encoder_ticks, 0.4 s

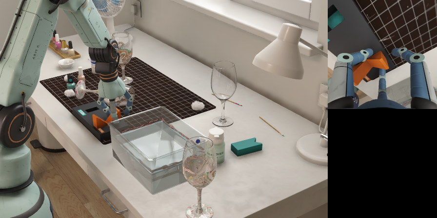R joints -28 17 120 -14 26 99, 374 203 46, 14 5 -99, 50 -87 2, 51, tips 0 -33 146, 29 17 147, -30 17 146. Torso joints 159. Base. Camera -274 -1229 878, 45 77 -46, 86 -52 -3
1733,2237,3416,1887,2339,3179,51,0,-33,146,29,17,147,-30,17,146,159,0,0,2048

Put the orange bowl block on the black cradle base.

1734,2166,3430,1913,2399,3150,55,0,-38,146,33,19,147,-35,20,147,159,0,0,2048
